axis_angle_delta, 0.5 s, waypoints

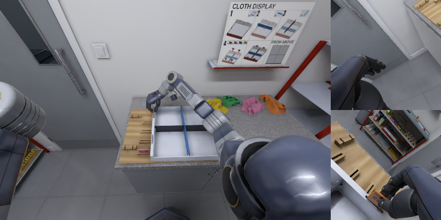R 617 -207 121, 7 5 -100, 24 97 6, 0, tips 15 41 124, 21 54 126, 6 52 125, -10 43 56, -22 42 51. L 356 383 264, 0 0 -100, -94 34 0, 96, tips 15 12 123, 21 -106 124, 4 -106 125, -13 -107 122, -28 -104 102. Base. Head -26 44. Camera 108 -37 645, 64 -32 -70, -44 -90 0

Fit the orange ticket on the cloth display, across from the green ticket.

right position: -0.1 0.1 -0.3; rotation: 0.01 0.06 -1.00 1.0; thumb: -0.2 3.5 -1.9; index: -0.2 -2.0 -0.9; middle: -0.2 -1.6 -1.0; ring: 0.0 0.0 0.0; little: 0.0 0.0 0.0
left position: 0.0 0.0 0.0
base: 0.0 0.0 0.0
